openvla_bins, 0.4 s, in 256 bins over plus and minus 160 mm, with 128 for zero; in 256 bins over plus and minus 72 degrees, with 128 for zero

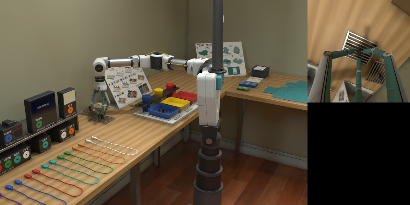R -321 60 2355, 0 93 36, -82 -20 53, 31, tips 0 -22 199, 19 11 199, -19 11 199. Base. Camera 1794, 0 -93 -35

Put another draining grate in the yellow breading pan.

128 132 129 128 128 128 45 128 129 128 128 128 128 129 128 128 128 128 128
